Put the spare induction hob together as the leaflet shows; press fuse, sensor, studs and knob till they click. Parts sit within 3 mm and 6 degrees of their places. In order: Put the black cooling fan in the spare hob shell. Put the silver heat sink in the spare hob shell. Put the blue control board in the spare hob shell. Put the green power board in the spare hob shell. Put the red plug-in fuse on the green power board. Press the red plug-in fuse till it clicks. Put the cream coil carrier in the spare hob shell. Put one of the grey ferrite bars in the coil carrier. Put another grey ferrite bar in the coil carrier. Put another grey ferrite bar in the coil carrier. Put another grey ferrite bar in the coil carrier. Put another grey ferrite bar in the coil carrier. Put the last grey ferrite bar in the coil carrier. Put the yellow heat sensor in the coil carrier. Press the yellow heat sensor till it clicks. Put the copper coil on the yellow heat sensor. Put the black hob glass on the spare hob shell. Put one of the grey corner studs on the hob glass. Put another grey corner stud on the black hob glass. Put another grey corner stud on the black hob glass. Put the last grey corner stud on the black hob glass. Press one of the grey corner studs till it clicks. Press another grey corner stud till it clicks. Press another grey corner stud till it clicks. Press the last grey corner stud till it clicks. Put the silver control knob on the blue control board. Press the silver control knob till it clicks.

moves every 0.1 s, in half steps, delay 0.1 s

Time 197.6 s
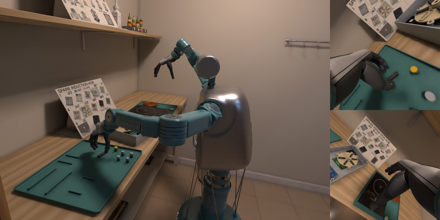C519 R502551567500600500404500528096t515488623i521606624m504606625e558526622 L431623455498600502588503453047t515482624i523417625m506422625e510567397

Lt500493500i500512500m500505500
Lt500498500i500510500m500505500
Lt500498500i500504500
Lt500501500m501500500
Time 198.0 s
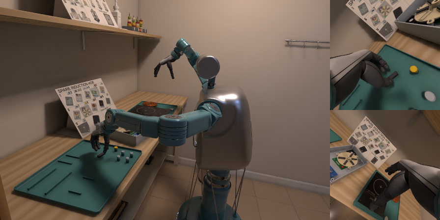C519 R502551567500600500404500528096t515488623i521606624m504606625e558526622 L431623455498600502588503453028t515475624i523432625m506432625e510567397

Lt500496499i501500500m500502499
Lt500498500i500502500m500501500
L500506500t500497500i500501500m500502500
L500514500t500495499i499502499m500503499
L500520500t500499500i500501500m500501500
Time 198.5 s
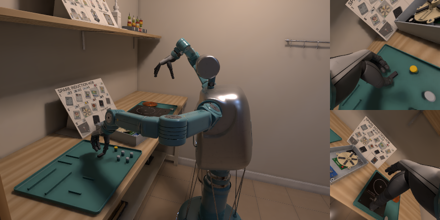C519 R502551567500600500404500528096t515488623i521606624m504606625e558526622 L431624455498600502588503453023t515472624i523433625m506434625e509568397

L500522500t500502500m500499500
L500520500t500503501
L500512500
L500506500
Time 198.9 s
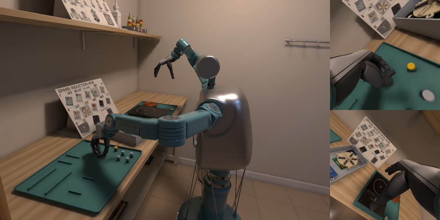C519 R502551567500600500404500528096t515488623i521606624m504606625e558526622 L431628455498600502588503453025t515473624i524434625m506433625e509569397

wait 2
Lt500496500i500502500m500503500
Lt500495500i500504500m500504500
Lt500494500m500504500
Lt500494500i500504500m500504500
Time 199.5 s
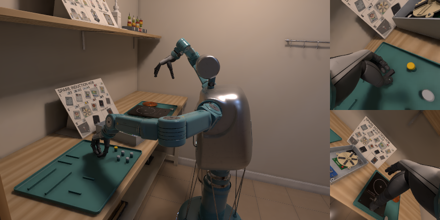C519 R502551567500600500404500528096t515488623i521606624m504606625e558526622 L431628455498600502588503453019t515470625i524436625m506436625e509569397

Lt500495500i500504500m500504500
Lt500495499i500504500m500504500
Lt500494499i500504500m500505500
Lt500499499i500505500m500505500
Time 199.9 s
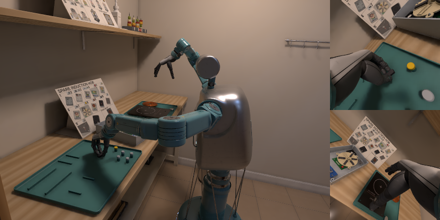C519 R502551567500600500404500528096t515488623i521606624m504606625e558526622 L431628455498600502588503453011t515466625i524440625m506440625e509569397

Lt500496499i500501499m500501499
Lt501492498i499502499m500502499
Lm500501499
hold
Li500503499m499503499
